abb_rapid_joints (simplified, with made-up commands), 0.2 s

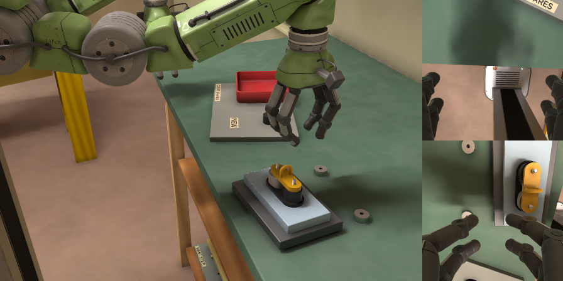R joints 17 -8 77 46 118 151 -85, 505 -328 117, 1 0 -100, -100 -9 -1, 33, tips 18 -25 147, 18 24 147, -18 24 147, -18 -25 147. L joints -9 -54 87 82 114 155 -148, 356 155 96, 0 0 -100, 0 -100 0, 126, tips 18 74 147, 18 -74 147, -18 -74 147, -18 74 147. Torso joints 842. Base. Camera 168 -927 491, 24 83 -50, 95 -30 -3
T_ROB_R: MoveAbsJ [17.2,-7.7,76.5,45.8,117.9,150.8,-84.8], v10, fine, tool0;
T_ROB_R: g_MoveTo 33.0;
T_ROB_R: Set_thumb [18.4,-24.8,147.0];
T_ROB_R: Set_index [18.4,24.2,147.0];
T_ROB_R: Set_middle [-18.4,24.5,146.6];
T_ROB_R: Set_ring [-18.4,-24.7,146.6];
T_ROB_L: MoveAbsJ [-8.8,-53.6,86.8,82.4,113.6,155.4,-147.6], v10, fine, tool0;
T_ROB_L: g_MoveTo 126.1;
T_ROB_L: Set_thumb [18.4,74.0,146.6];
T_ROB_L: Set_index [18.4,-74.1,146.5];
T_ROB_L: Set_middle [-18.4,-74.1,146.5];
T_ROB_L: Set_ring [-18.4,74.1,146.5];
Set_torso [842.0];
Set_base [0.0,0.0,0.0];

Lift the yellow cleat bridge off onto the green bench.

T_ROB_R: MoveAbsJ [22.3,-16.3,83.5,47.3,116.5,152.1,-91.1], v300, fine, tool0;
T_ROB_R: g_MoveTo 32.4;
T_ROB_R: Set_index [18.4,24.1,147.1];
T_ROB_R: Set_middle [-18.4,24.6,146.6];
T_ROB_R: Set_ring [-18.4,-24.0,146.1];
T_ROB_L: MoveAbsJ [-8.8,-53.5,86.7,82.3,113.6,155.4,-147.6], v10, fine, tool0;
Set_base [-0.1,0.0,0.0];
